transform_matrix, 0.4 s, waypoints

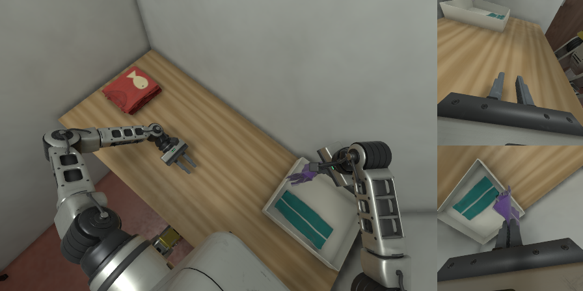R 573 -132 1064, 12 0 -99, 46 89 6, 3. L 340 229 837, 0 -91 -42, -100 0 0, 25. Base. Camera 224 61 1653, 31 16 -94, 63 -77 8
right matrix: -0.879 0.462 0.120 0.573 0.465 0.885 0.001 -0.132 -0.106 0.056 -0.993 1.064; gripper: 0.003
left matrix: -0.004 -1.000 0.000 0.340 -0.416 0.002 -0.909 0.229 0.909 -0.004 -0.416 0.837; gripper: 0.025
base: 0.000 0.000 0.000

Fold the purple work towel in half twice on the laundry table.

right matrix: -0.953 0.261 0.154 0.591 0.263 0.965 -0.012 -0.156 -0.152 0.029 -0.988 1.060; gripper: 0.004
left matrix: -0.004 -1.000 0.000 0.340 -0.416 0.002 -0.909 0.229 0.909 -0.003 -0.416 0.837
